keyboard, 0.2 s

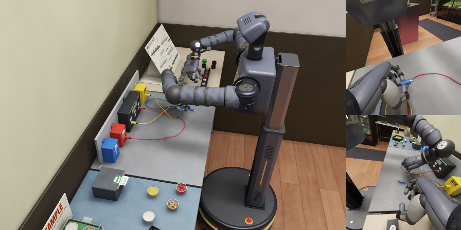R 163 1007 1652, 34 91 -23, -56 0 -83, 14, tips 17 26 107, 17 68 107, 6 44 74, -10 40 66, -21 39 60. L 47 1070 1425, -12 91 -39, -99 -7 15, 2, tips 18 -34 106, 21 -57 108, 7 -45 62, -10 -43 56, -22 -41 51. Base. Camera 1985, 0 61 79, 100 0 0

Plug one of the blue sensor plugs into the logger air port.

L> a18 r1 s4 e8 x2
